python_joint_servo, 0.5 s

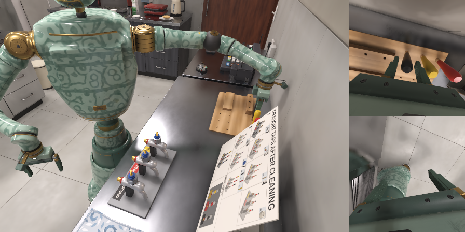R joints 18 47 -45 116 77 -109 84, 327 -250 822, 0 0 -100, 0 -100 0, 110. L joints 90 87 -105 49 129 -90 46, 294 751 986, 0 0 -100, 85 -52 0, 42. Torso joints 391. Base. Camera 987 142 1561, -76 20 -61, 24 97 2
right.servo_j([0.319, 0.812, -0.781, 2.025, 1.344, -1.907, 1.468])
right.gripper.move(0.110)
left.servo_j([1.574, 1.515, -1.825, 0.863, 2.249, -1.570, 0.805])
left.gripper.move(0.042)
torso.move(0.391)
base.move(0.000, 0.000, 0.000)

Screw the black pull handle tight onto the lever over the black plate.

left.servo_j([1.585, 1.522, -1.815, 0.872, 2.241, -1.588, 0.817])
left.gripper.move(0.018)
